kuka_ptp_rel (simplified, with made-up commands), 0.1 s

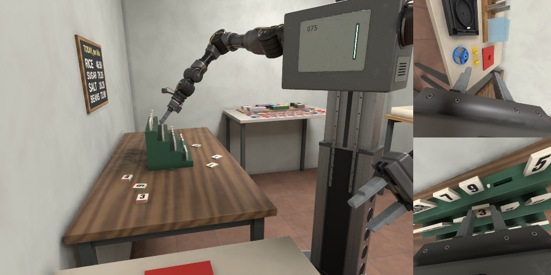R joints 51 105 -96 101 -7 -10 -62, 345 -738 180, 59 -24 -77, -52 -84 -14, 35. L joints 44 66 -89 124 7 -35 -41, 492 265 150, 72 -39 -57, 34 -50 79, 47. Torso joints 839. Base. Camera 983 407 419, -61 -75 -25, -77 64 -4

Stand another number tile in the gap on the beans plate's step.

R: PTP_REL {A1 -0.04, A2 -0.21, A3 -0.06, A4 -0.36, A5 0.10, A6 0.15, A7 0.00}
R: GRIP(26.6)
